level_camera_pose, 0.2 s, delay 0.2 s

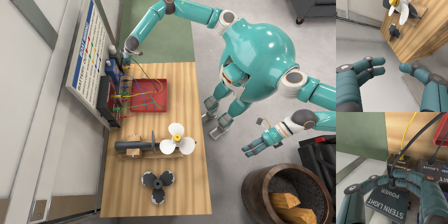R -285 905 774, -39 86 34, 3 38 -92, 7, tips 0 -13 130, 12 9 130, -12 13 132. L 297 732 147, -70 62 -34, 49 78 40, 26, tips 0 23 129, 12 -21 130, -12 -21 131. Base. Camera 1063, -1 92 40, 100 1 0
R429726444461586534503538408007t500500500i500500500m500500500 L574683287430562466549578540026t500500500i500500500m500500500 B500500500

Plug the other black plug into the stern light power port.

R423726443461586534503538407000t500521484i500485490m500479487
